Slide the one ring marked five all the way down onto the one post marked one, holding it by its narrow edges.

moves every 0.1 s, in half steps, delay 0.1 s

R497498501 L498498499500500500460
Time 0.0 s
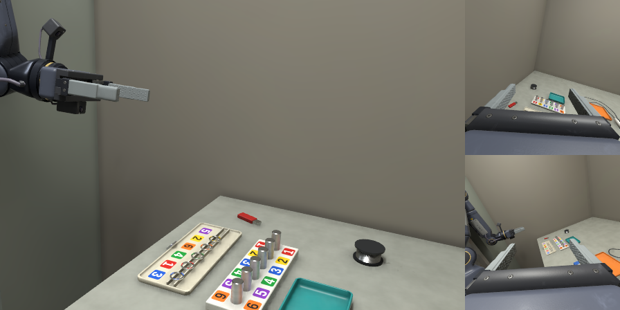C515 R436508300554507584580524446110e354444252 L462525418598507480481486403110e397444421

L501514498503502503460
L505538493507506509460
R498500499 L509558488509510514500
L512568486512510518460
L512572486513512520460
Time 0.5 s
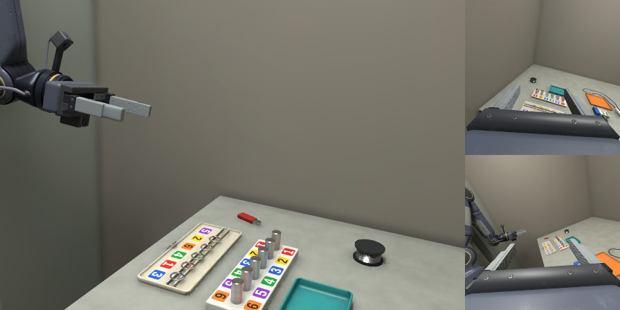C515 R436508300554507584580524446110e354444252 L464534416596516476477490403083e402446422

L512570487513512520466
L510570487511512520500
L510572485512510518500
L510572487512510518500
L510570487512510518500
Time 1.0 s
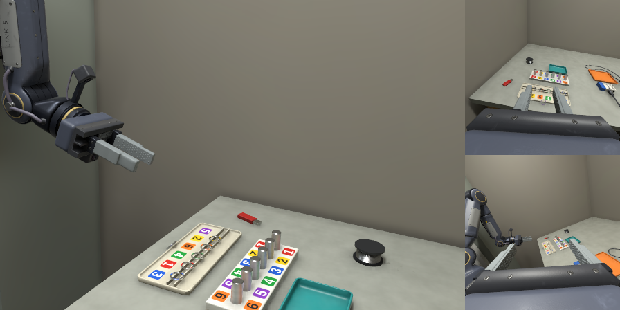C515 R436508300554507584580524446110e354444252 L468553412589535469469496405042e415454423

L509562488509508514500
L508548490508506512500
L505532493505504509500
L501518496504504506500
L499512497
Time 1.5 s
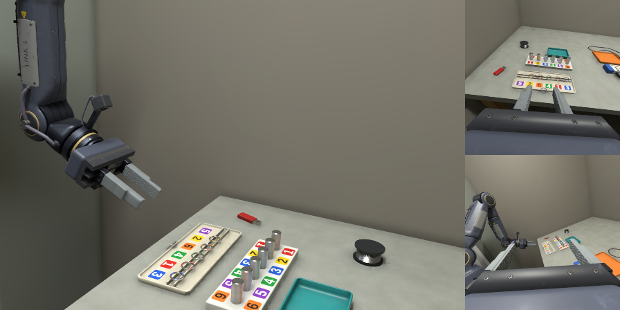C515 R436508300554507584580524446110e354444252 L470567410582547467462499407042e425462422

L498506499
L498502499
L500500500502500501500
hold
hold
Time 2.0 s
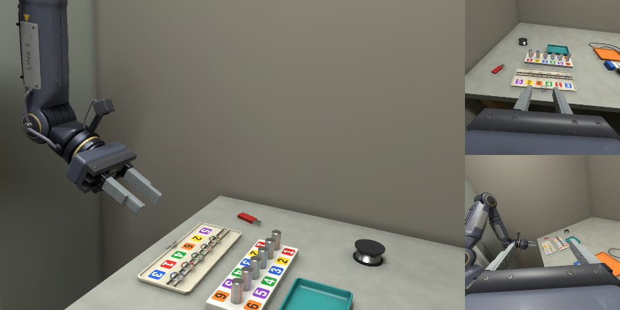C515 R436508300554507584580524446110e354444252 L470568410581548467462500407042e426462422

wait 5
L496498500
hold
hold
L499500497500500500489
L507514494499500497500
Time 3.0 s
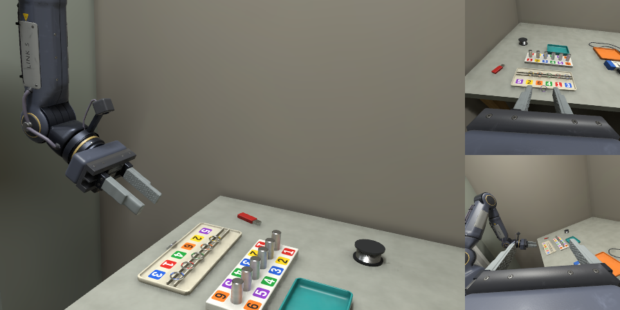C515 R436508300554507584580524446110e354444252 L470568410581548467462500407042e426462422

L513530488496500494500
L520542487497500492500
L523544486497500492500
L524538484497500492500
L521532485496500494500
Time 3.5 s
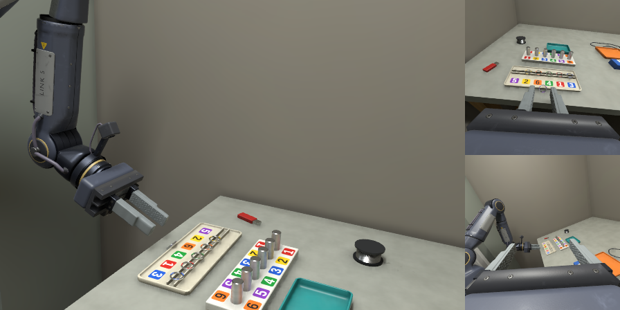C515 R436508300554507584580524446110e354444252 L475578407583543466462500408031e434473423

L520520489
L516510491
L514502493501500498500
L509500495
L503500497
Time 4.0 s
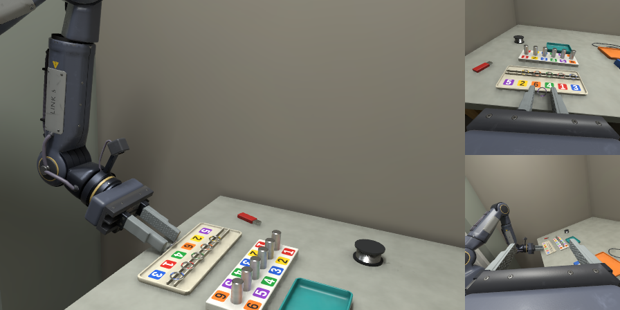C515 R436508300554507584580524446110e354444252 L480582404584541465462500408031e439480422

L501498498
L500498500
L500498500
hold
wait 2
L500500500
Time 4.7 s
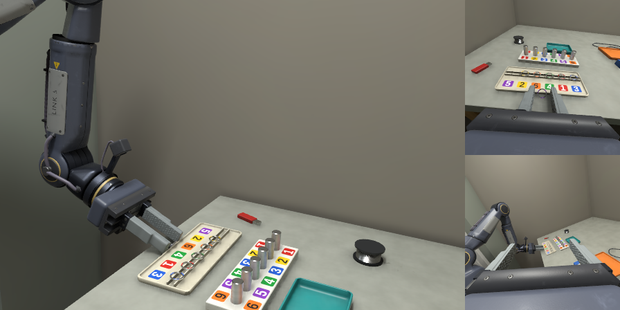C515 R436508300554507584580524446110e354444252 L481582404584541465462500408031e439480422

hold
L503500499
hold
hold
hold
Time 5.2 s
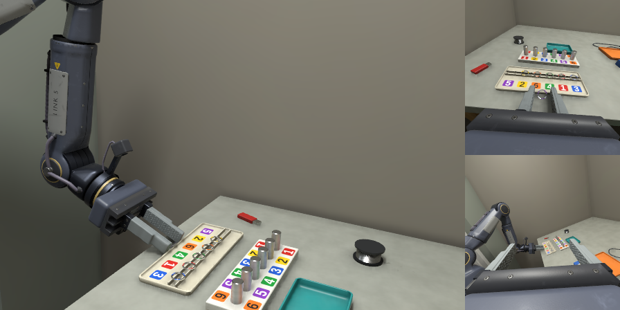C515 R436508300554507584580524446110e354444252 L481582404584541465462500408031e439480422

hold
hold
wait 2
L500498500500500500469
hold
hold
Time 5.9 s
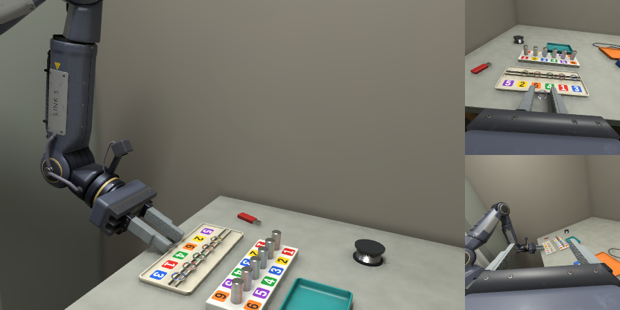C515 R436508300554507584580524446110e354444252 L482582404584541465462500408031e439480422

L498498499
hold
hold
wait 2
L498488499
L498474499500498500500e491476490
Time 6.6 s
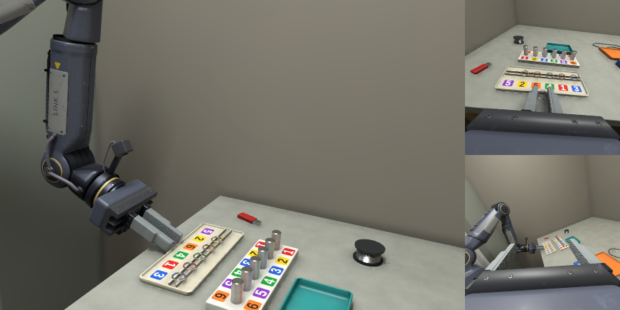C515 R436508300554507584580524446110e354444252 L482582404584541465462500408019e439480422

L497464501499492504500e483458483
L501462503498482510500
L510458502497474514500
L519456501497470514500
L523468501498468516500
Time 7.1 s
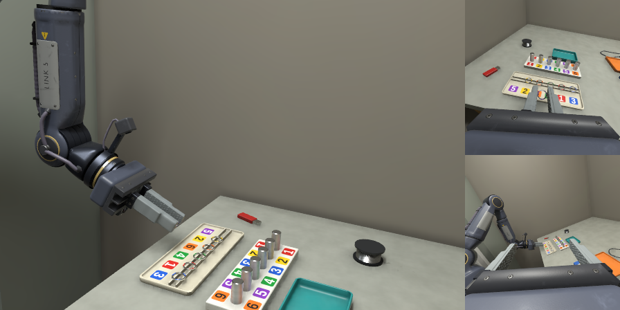C515 R436508300554507584580524446110e354444252 L483572404585546476476495403019e434469417

L525484502497466518500
L530494501496468516500
L528502500497474514500e506484431
L526506500497476514500e521492373
L532500500497474514500e520502327
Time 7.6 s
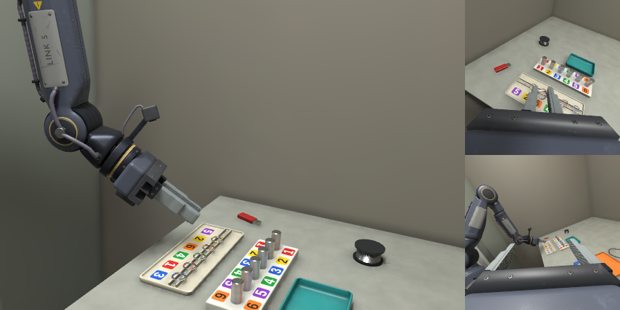C515 R436508300554507584580524446110e354444252 L490570404581558497503490401019e430459405

L540494503499472513500e508512331
L543492505499470513500e498518366
L543496505498468514500e495520405
L546498503498468516500e496518436
L549500502498466516500e500516461
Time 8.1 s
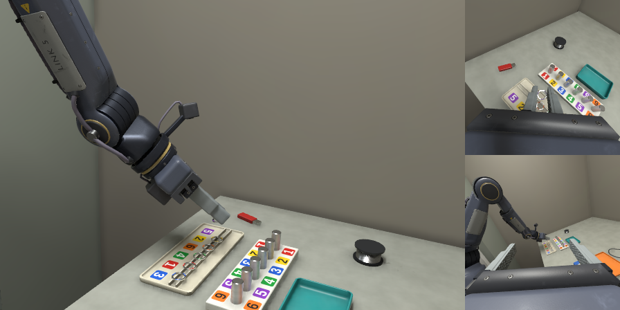C515 R436508299554507584580524446110e354444252 L503570405569570518534490406019e431462367

L547500502498466516500e507514483
L545500501496468516500
L544500503495468517500
L542500504497468518500e525520523
L535500503498466516500e527522528
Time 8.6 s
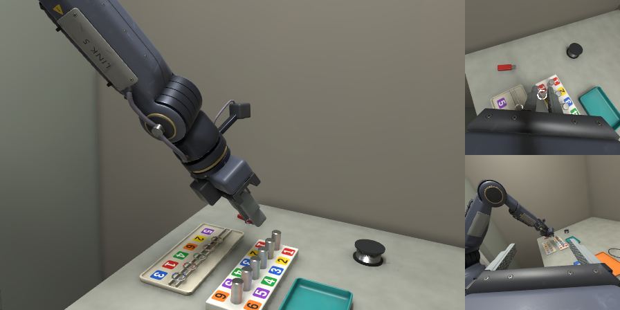C515 R436508299554507584580524446110e354444252 L514570405552579532559494419019e434465366

L526500506498468516500
L520502504497476512500
L519504501497484507500e520524519
L517504500499492504500e516518519
L514504502e513514516
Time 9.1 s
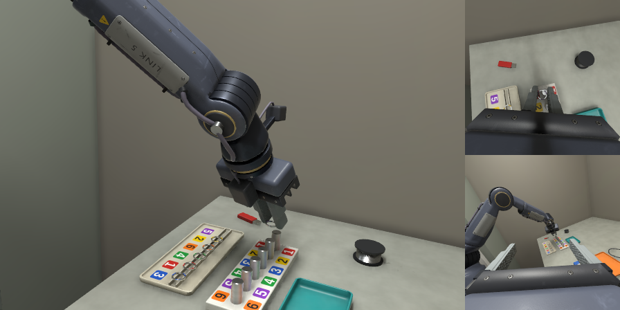C515 R436508299554507584580524446110e354444252 L522571405535585540575500434019e440471372

L508506501e510512513
L504508501e507508509
L500504500e505504509
Le503502508
L497500501
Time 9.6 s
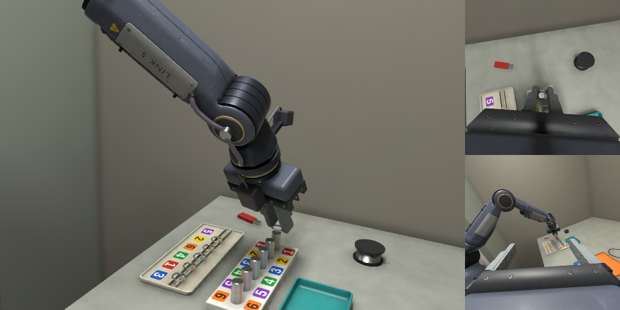C515 R436508299554507584580524446110e354444252 L523572405535585540576500435019e442473375

Le503502510
hold
Le502500512
hold
hold
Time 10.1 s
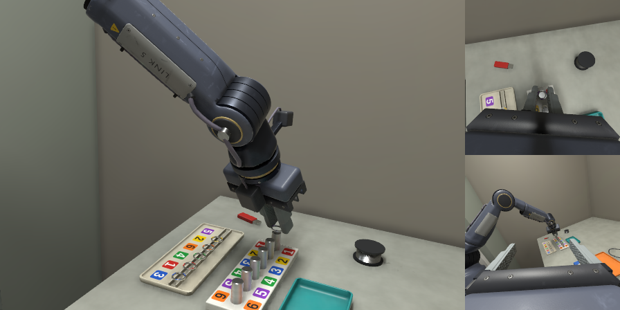C515 R436508299554507584580524446110e354444252 L523573406535585540576500434019e442473378

hold
L498500499500500500507
L498502499e503502510
L498504499e504504512
Le504502512
L498502499
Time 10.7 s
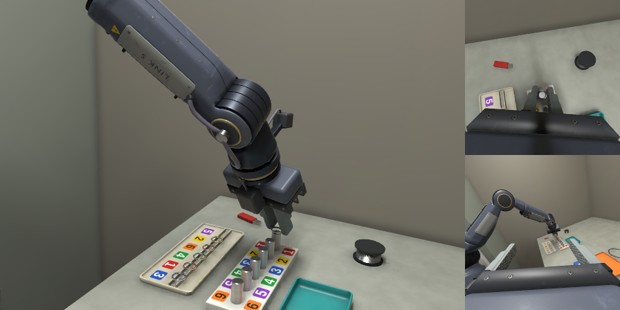C515 R436508299554507584580524446110e354444252 L523574405535585540576500434019e443473380

L497502501e504504510
L497506501e504506512
L499504502e504506510
L498506499e505506504
L498510499
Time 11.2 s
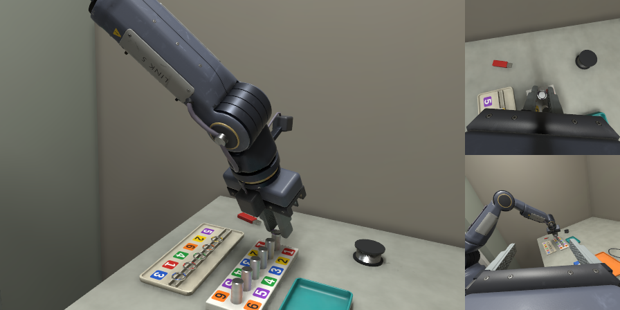C515 R436508299554507584580524446110e354444252 L523575405534585540576500435019e443474382

L497516501
L499518502
L499518502
L498516499
L498512499
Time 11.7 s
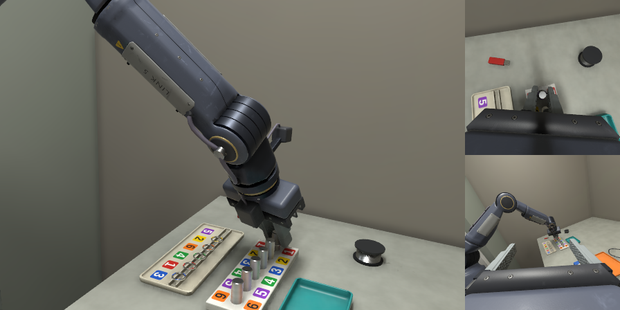C515 R436508299554507584580524446110e354444252 L523580405534585540576500434019e445477381

L498506499
hold
hold
L497500501500500500510
hold
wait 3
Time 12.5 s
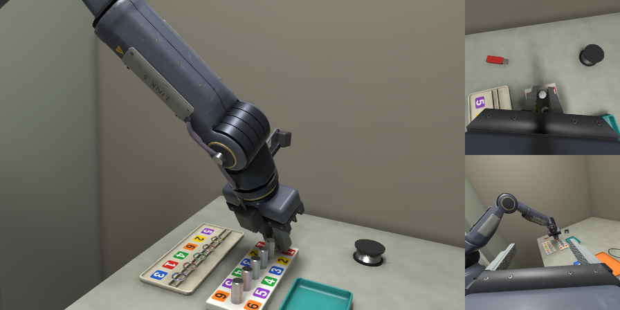C515 R436508299554507584580524446110e354444252 L523581405535585540576500434021e445477381

hold
L500492500
L500478500
L496456499
L491438494
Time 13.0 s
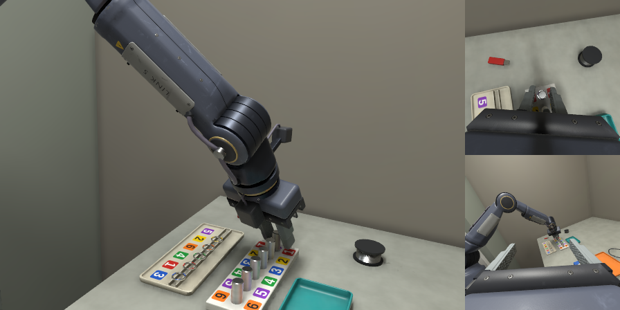C515 R436508299554507584580524446110e354444252 L524578405535585540576500435029e445476382

L483432484
L471440469
L467450463
L470460467
L478474480
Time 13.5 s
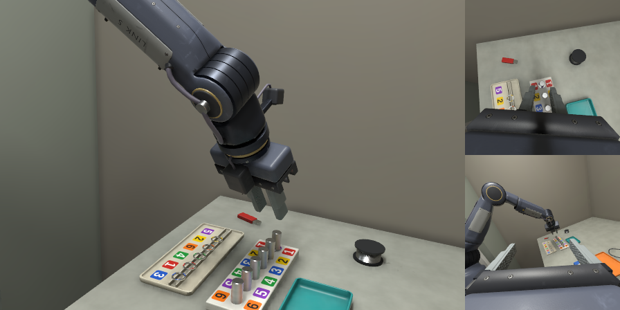C515 R436508299554507584580524446110e354444252 L518563399535585540575500434029e437465381

L488486491
L496496499
hold
hold
hold
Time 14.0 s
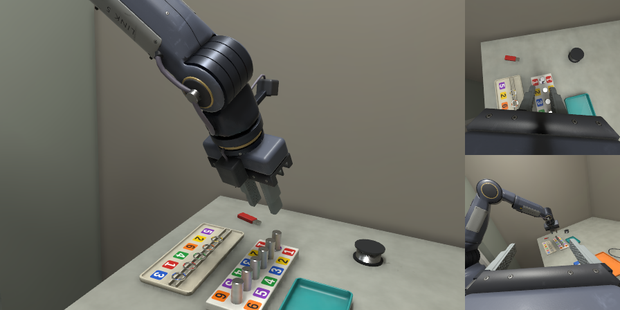C515 R436508299554507584580524446110e354444252 L516561397535585540576500434029e434462380

hold
hold
hold
hold
hold
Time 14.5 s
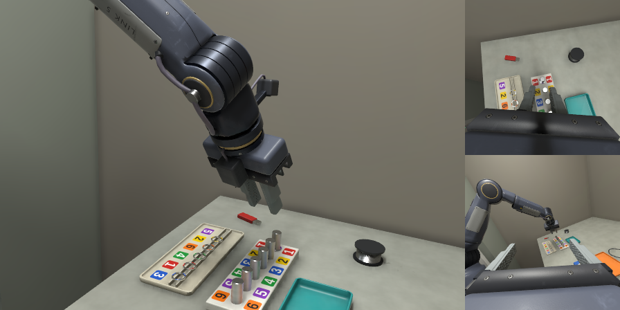C515 R436508299554507584580524446110e354444252 L516561397535585540576500434029e434462380

done
